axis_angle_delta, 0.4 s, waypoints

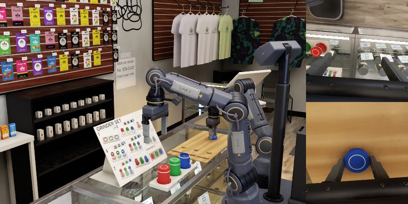R 471 -445 27, 0 0 -100, -1 100 0, 55. L 309 471 323, 0 0 -100, 0 100 0, 110. Base. Camera -368 1510 748, 54 -81 -23, -83 -55 0

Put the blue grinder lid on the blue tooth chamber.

right position: -1.0 8.4 6.7; gripper: 4.6
left position: 0.0 0.0 0.0; rotation: -0.99 -0.13 -0.05 0.1
